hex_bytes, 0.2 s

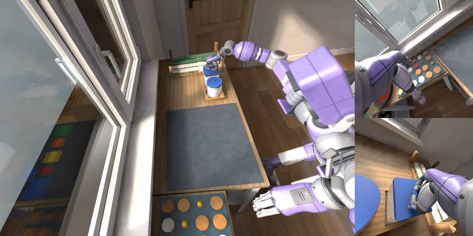R 145 800 1079, -4 100 2, -85 -4 53, 4, tips 18 34 105, 19 60 107, 6 45 63, -10 43 56. L 215 577 118, 0 100 0, 100 0 5, 96, tips 15 12 123, 21 -106 124, 4 -106 125, -13 -107 122. Base. Camera 915, -11 77 63, 99 13 0

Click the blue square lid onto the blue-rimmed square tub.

800810792800800800FFF80180D7F6800800800800800800800800800800800800800800800000800800800800800800800800800800800800800800800
